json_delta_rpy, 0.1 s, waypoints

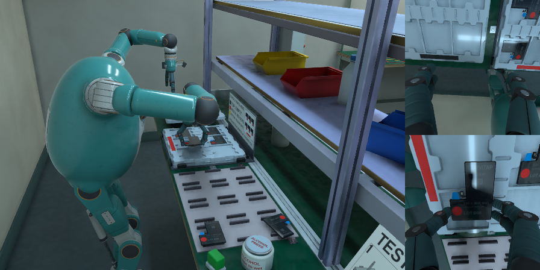R 362 -48 66, 2 1 -100, 100 1 2, 71, tips 0 -46 145, 12 42 147, -12 41 146. L 323 318 211, 0 1 -100, 0 -100 -1, 126, tips 0 76 146, 12 -74 147, -12 -74 147. Base. Camera 75 -1392 709, 22 89 -40, 97 -23 1

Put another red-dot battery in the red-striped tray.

{"right": {"position": {"x": -17.0, "y": 49.3, "z": -6.0}, "rotation": {"roll": -2.9, "pitch": -2.9, "yaw": -0.6}, "grip": 0.44, "thumb": {"thumb_x": 0.0, "thumb_y": 9.7, "thumb_z": -0.7}, "index": {"index_x": 0.0, "index_y": -7.4, "index_z": -1.2}, "middle": {"middle_x": 0.0, "middle_y": -7.4, "middle_z": -0.7}}, "left": {"position": {"x": -0.1, "y": 0.0, "z": 0.0}, "rotation": {"roll": -0.1, "pitch": 0.0, "yaw": 0.0}, "thumb": {"thumb_x": 0.0, "thumb_y": -0.1, "thumb_z": 0.1}, "index": {"index_x": 0.0, "index_y": 1.0, "index_z": -0.2}, "middle": {"middle_x": 0.0, "middle_y": 0.5, "middle_z": -0.2}}, "base": {"forward": 0.1, "left": -0.6, "turn_left": 0.0}}
